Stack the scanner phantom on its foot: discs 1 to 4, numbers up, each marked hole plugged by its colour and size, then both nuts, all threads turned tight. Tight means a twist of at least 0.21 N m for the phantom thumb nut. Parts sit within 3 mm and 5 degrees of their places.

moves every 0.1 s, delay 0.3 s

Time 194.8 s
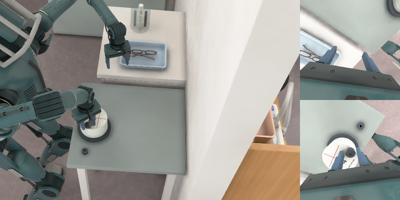C553 R455860479500600500425500434038e437752427 L482848556500600500405500468079e438786616

R500500500499441499500
R499501500500441500500
R500501500500441500500
R500500500500441500500
R500500500499441500500e503510493
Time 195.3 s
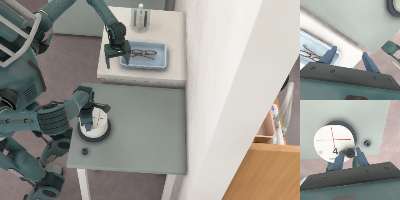C553 R455860479500600500524499403038e441760420 L482848556500600500405500468079e438786616

R500500500500441499500
R500500500500441499500
R500500499499441500500e502510494
R500500500499441500500
R500500500500441500500
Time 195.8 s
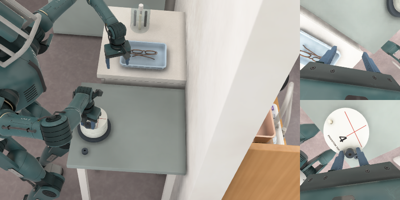C553 R455860479500600500597500476038e443767414 L482848556500600500405500468079e438786616

R500500500500441500500e502508495
R500500500500441500500
R500500501500440500500
R500501500499441500500e501506496
R500500500499441499500
